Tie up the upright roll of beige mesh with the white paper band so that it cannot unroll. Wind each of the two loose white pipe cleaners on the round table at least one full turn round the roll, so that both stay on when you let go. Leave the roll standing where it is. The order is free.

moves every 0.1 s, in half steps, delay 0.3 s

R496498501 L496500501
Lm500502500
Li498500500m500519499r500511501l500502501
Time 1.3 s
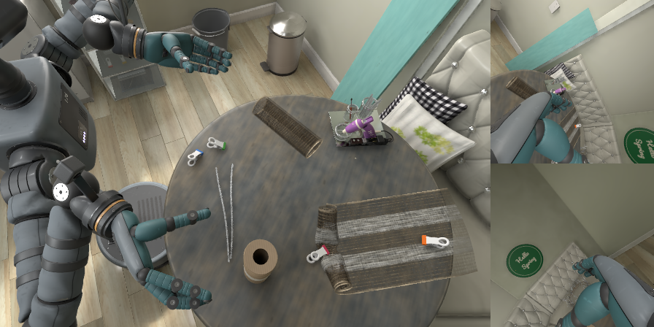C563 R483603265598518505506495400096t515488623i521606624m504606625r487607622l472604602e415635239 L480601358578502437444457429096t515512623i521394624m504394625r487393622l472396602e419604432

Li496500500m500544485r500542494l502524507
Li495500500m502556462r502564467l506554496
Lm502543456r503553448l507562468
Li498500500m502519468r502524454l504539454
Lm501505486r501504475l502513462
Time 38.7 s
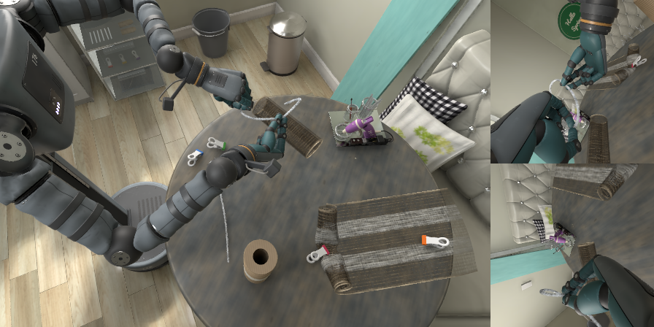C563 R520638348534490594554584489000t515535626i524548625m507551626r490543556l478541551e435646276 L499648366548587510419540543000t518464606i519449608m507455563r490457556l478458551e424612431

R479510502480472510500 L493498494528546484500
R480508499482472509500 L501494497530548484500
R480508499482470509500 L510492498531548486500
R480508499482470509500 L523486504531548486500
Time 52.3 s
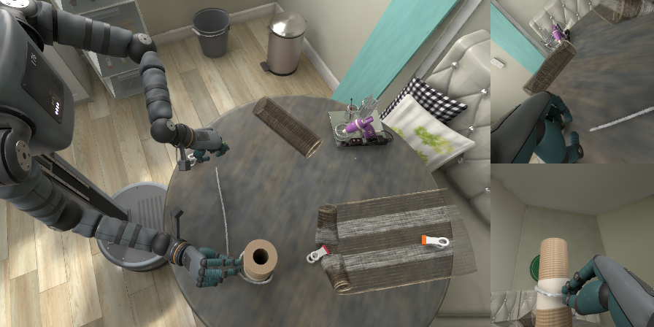C563 R493678270598516491508419442000t515536626i524548625m507551626r490543556l478541551e385667299 L473693353500600500408500461009t517470606i518436608m506456574r490459566l479461559e427633406

R499486507476502499500
R498490505482502498500
R497494503489502500500
hold
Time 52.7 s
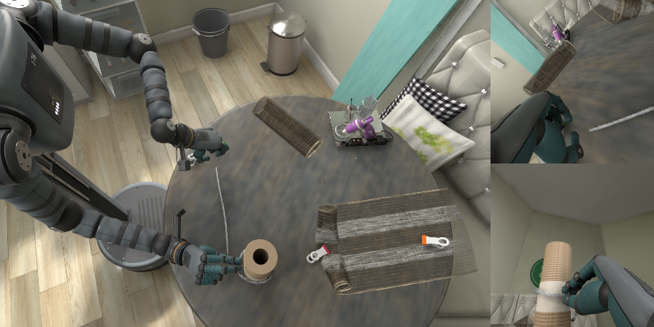C563 R493675271598514486506410457000t515536626i524548625m507551626r490543556l478541551e385667298 L473693353500600500408500461009t517470606i518436608m506456574r490459566l479461559e427633406

hold
R496498501m499492496
R494498502t501512495i499499499m499498497r500499502l500499501
R494498502t500499498i501511502m500509499r500498506l501499503
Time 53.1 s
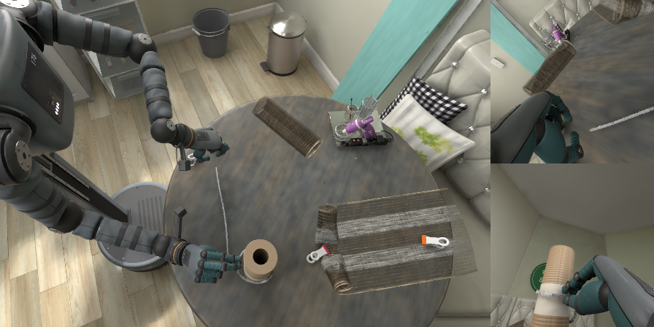C563 R493674271598512484506407465000t515536626i524548625m507551626r490543556l478541551e386667298 L473693353500600500408500461009t517470606i518436608m506456574r490459566l479461559e427633406

R493498503t500491499i501518501m500516499r500499506l501498507
R493498503t500489499i501519500m500516500r500498508l501499505
R491498504i499515499
R483498505t500496500i499507499m500504500l500500502
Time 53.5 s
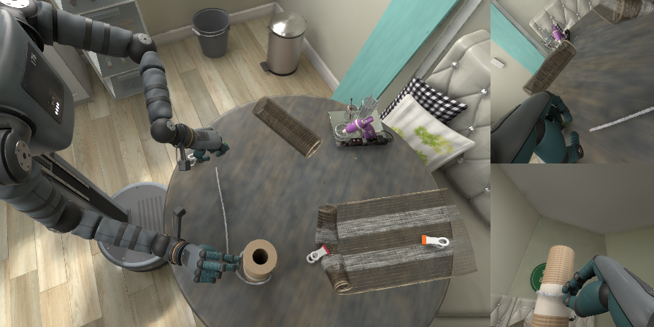C563 R492674271598512484506407465003t514536624i524551626m506555625r490542559l478540553e385667298 L473693353500600500408500461009t517470606i518436608m506456574r490459566l479461559e427633406

R470498506i499502500
R456496509r500500501l500500502e462492496
R447494513e452488489
R445494513e450486483
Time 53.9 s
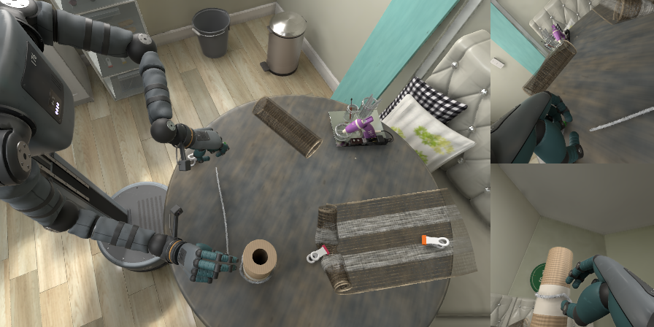C563 R489674272598512484506407464028t515525624i524569626m506568625r490540565l479539558e383667298 L473693353500600500408500461009t517470606i518436608m506456574r490459566l479461559e427633406

R447496513e453484480
R458496508e465486484
R473496507e478490489
R486498503
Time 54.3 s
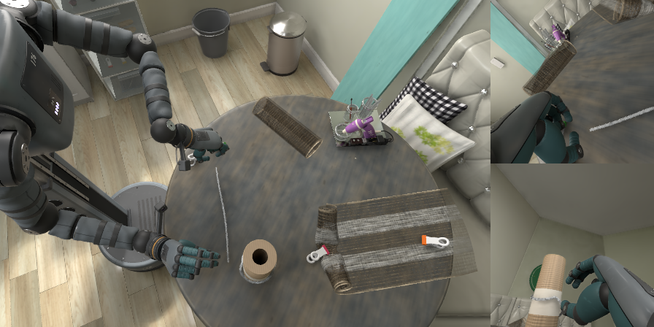C563 R478673274598513484506407464028t515526624i524568626m507568625r490540566l478539559e373664297 L473693353500600500408500461009t517470606i518436608m506456574r490459566l479461559e427633406

hold
hold
hold
L499508496
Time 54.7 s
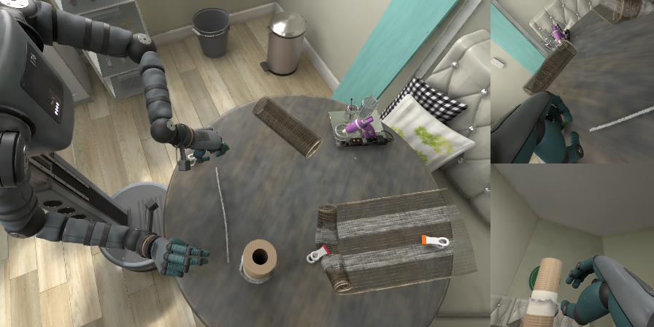C563 R473673275598512484506407464028t515526624i524568626m507568625r490540566l478539559e367662294 L473693353500600500408500461009t517470606i518436608m506456574r490459566l479461559e427633406

L500516489
L502524482
L503530480500502500500
L503534480
R497498503 L502534484e484528472
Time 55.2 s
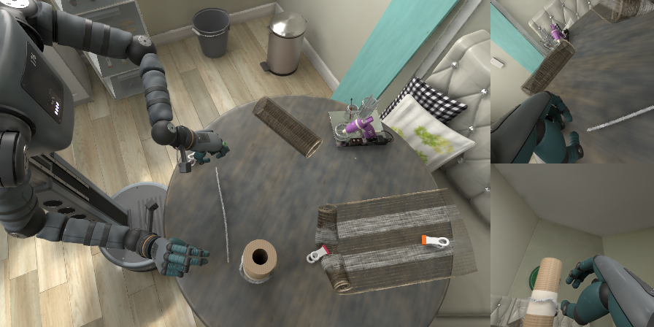C563 R473673275598512484506407465028t515526624i524568626m507568625r490540566l478539559e367662294 L473695351500600500408500461009t517470606i518436608m506456574r490459566l479461559e427634404

L501532491e477536479
L499528498e478530487
L498522501e484522491
L498514501e489516494
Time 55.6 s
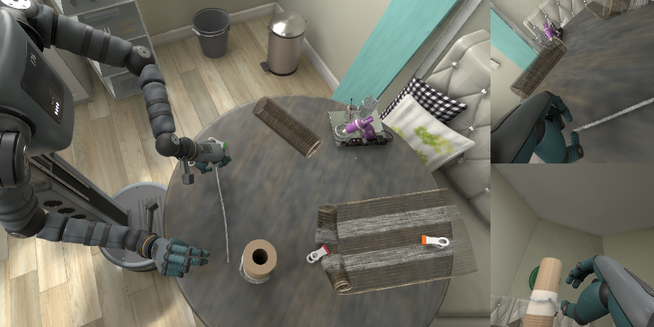C563 R473673275598512484506407464028t515526624i524568626m507568625r490540566l478539559e367662294 L475702347500600500407500462009t517470606i518436608m506456574r490459566l479461559e425638398

L498506501
hold
hold
Lt500495500i501505500
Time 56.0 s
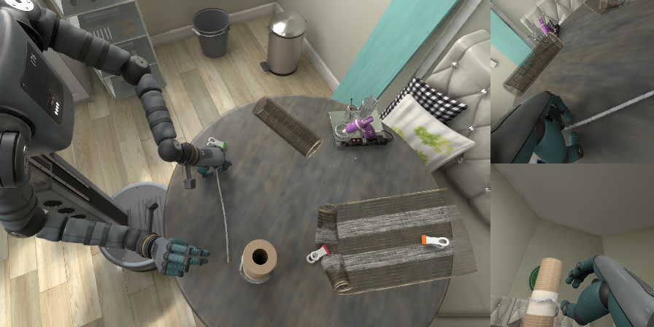C563 R473673275598512484506407464028t515526624i524568626m507568625r490540566l478539559e367662294 L475708347500600500407500462009t517470606i518436608m506456574r490459566l479461559e421644396

hold
Li500505500
Li500505500
L498500501t500499500i500505500
Lt500499500i501505500
